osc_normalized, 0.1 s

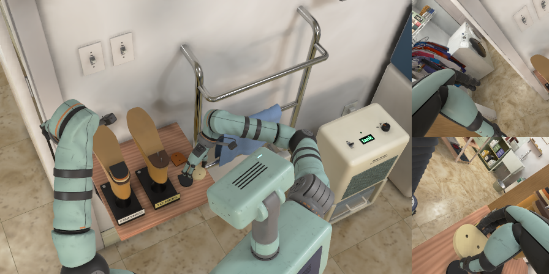R 468 -200 133, 1 1 -100, 6 100 1, 49, tips 12 6 104, 18 68 105, 3 68 105. L 488 213 652, 0 0 -100, -100 0 0, 81, tips 13 10 103, 18 -89 104, 3 -90 105. Base. Camera -166 504 1559, 40 -46 -79, -73 -69 4

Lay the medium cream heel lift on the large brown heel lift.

[0.022, 0.032, 0.145, 0.000, 0.002, -0.044, 0.14, 0.000, 0.000, 0.000, 0.000, 0.000, 0.000, 0.000, 0.000, 0.000, 0.000, 0.000, 0.000, 0.000, 0.000, 0.000, -1.00, 0.000, 0.000, 0.000, 0.000, 0.000, 0.000, 0.000, 0.000, 0.000, 0.000, 0.000, 0.000]
